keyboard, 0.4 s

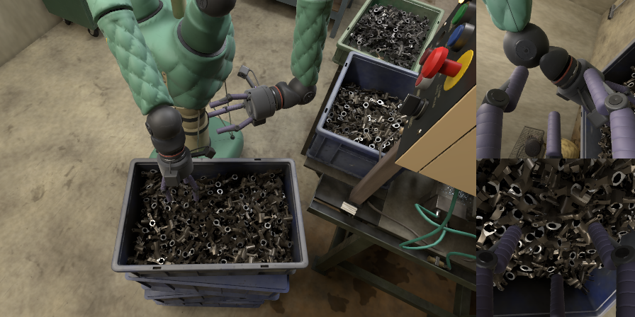R -124 758 324, 8 96 -27, 85 -21 -48, 72. L -35 573 447, -92 0 -39, -29 66 69, 62. Camera 871, 3 87 50, 100 -4 0

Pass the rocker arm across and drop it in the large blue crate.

R> a11 r20 w3 z3
